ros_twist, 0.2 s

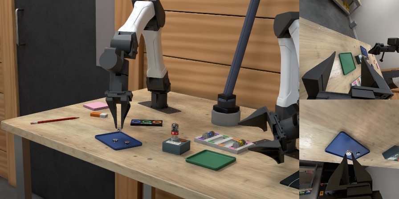R 405 -65 896, 27 34 -90, -76 65 2, 15. L 294 356 955, 76 -56 -33, -27 -73 62, 75. Camera 1235 1169 1346, -59 -77 -24, -80 61 1

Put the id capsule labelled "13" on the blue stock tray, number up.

right_twist: {linear: {x: 0.029, y: 0.013, z: -0.024}, angular: {x: -0.02, y: 0.01, z: 0.01}}
right_gripper: {position: 0.012}
left_twist: {linear: {x: 0.000, y: 0.000, z: 0.000}, angular: {x: 0.00, y: 0.00, z: 0.00}}
left_gripper: {position: 0.075}
